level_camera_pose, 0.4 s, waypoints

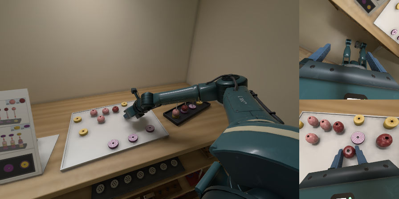R -115 424 549, -52 71 48, 68 0 73, 36. L -363 127 53, 0 100 0, 75 0 66, 110. Base. Head -41 31. Camera 451, 0 51 86, 100 0 0
R471606387448571548568500573036 L409532263500600500575500566110 B500500500 E500500

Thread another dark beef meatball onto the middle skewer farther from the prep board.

R472603387448571548568500573030
